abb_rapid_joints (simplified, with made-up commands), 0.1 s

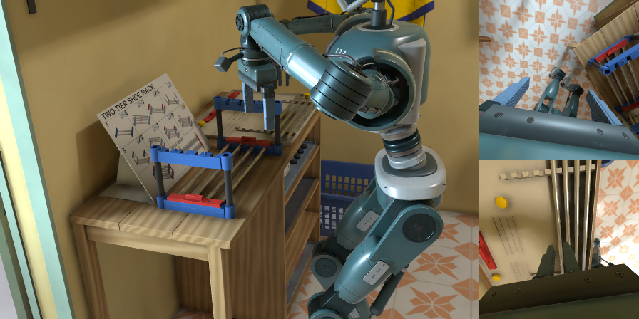R joints 79 95 -87 78 93 -82 -104, 321 -646 141, 0 1 -100, -100 6 0, 17. L joints 146 70 -114 127 -57 103 -95, 299 279 352, -1 0 -100, 48 -88 0, 110. Torso joints 381. Base. Camera 146 1434 784, 16 -89 -42, -99 -15 -5
T_ROB_R: MoveAbsJ [78.9,94.9,-87.1,77.8,93.0,-82.4,-103.9], v10, fine, tool0;
T_ROB_R: g_MoveTo 17.4;
T_ROB_L: MoveAbsJ [145.7,69.7,-113.6,126.6,-57.4,102.6,-94.7], v10, fine, tool0;
T_ROB_L: g_MoveTo 110.0;
Set_torso [381.0];
Set_base [0.0,0.0,0.0];

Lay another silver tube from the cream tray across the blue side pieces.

T_ROB_R: MoveAbsJ [74.0,92.8,-91.7,73.7,95.8,-73.1,-101.5], v400, fine, tool0;
